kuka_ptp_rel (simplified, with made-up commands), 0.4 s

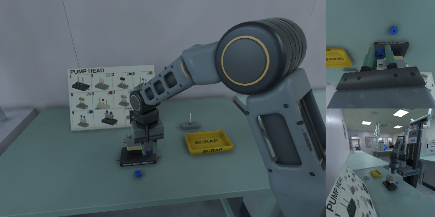R joints -39 24 103 1 52 26, 408 288 111, 0 1 -100, -23 97 1, 24. Torso joints 456. Base. Camera -86 253 544, 87 -3 -49, -5 -100 -2

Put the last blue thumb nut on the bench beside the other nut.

PTP_REL {A1 0.19, A2 0.30, A3 4.53, A4 -0.28, A5 -4.76, A6 44.99}
GRIP(0.0)
